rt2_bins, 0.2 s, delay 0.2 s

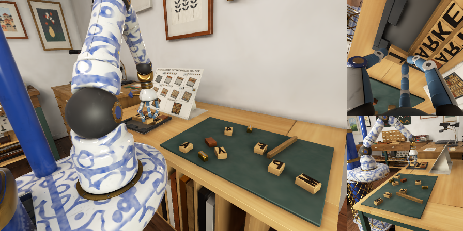R 404 311 65, 0 0 -100, 99 15 0, 35, tips 0 -51 147, 11 7 148, -12 7 148. Base. Camera -40 -371 372, 62 70 -36, 73 -68 -7

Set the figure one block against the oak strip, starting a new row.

0 128 128 121 129 112 128 218 128 128 128 128 128 128 128 128 128 128 128 128
